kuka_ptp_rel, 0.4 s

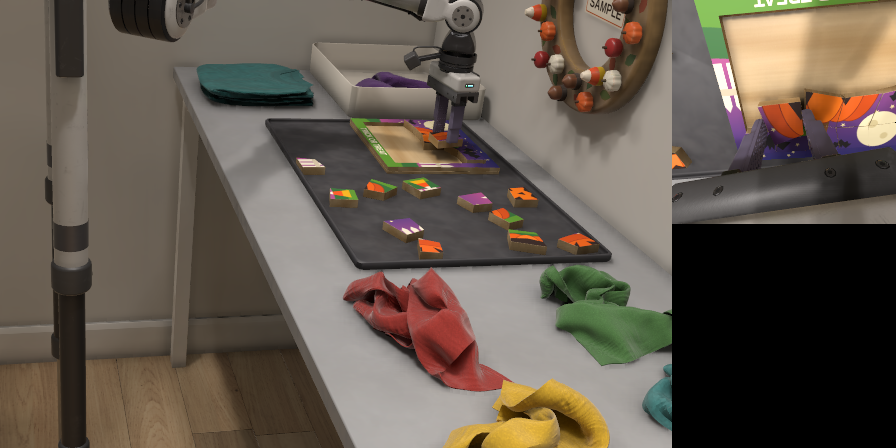R joints -56 94 99 83 85 82 147, 807 155 60, 0 0 -100, -13 99 0, 43. Torso joints 594. Base. Camera 53 -1532 663, 29 87 -41, 96 -27 11

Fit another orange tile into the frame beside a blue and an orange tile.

PTP_REL {A1 -0.33, A2 -0.12, A3 0.17, A4 -0.03, A5 0.10, A6 -0.11, A7 1.35}
GRIP(33.1)
